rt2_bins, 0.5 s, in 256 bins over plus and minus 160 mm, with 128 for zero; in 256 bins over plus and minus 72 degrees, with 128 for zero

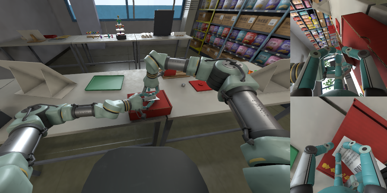R 600 -30 94, 20 4 -98, -96 -17 -21, 29, tips 0 -23 146, 20 10 146, -19 10 146. L 512 -40 123, 54 -81 -23, -41 -1 -91, 16, tips 0 19 147, 13 -8 146, -12 -7 146. Base. Head 0 42. Camera 107 1 511, 74 0 -68, 0 -100 0

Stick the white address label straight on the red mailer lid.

0 128 128 127 128 128 128 198 128 128 128 128 129 128 128 130 129 128 128 129 128 128 128 212 128 129 128 128 128 128 128 128 128 128 128 128 128 128
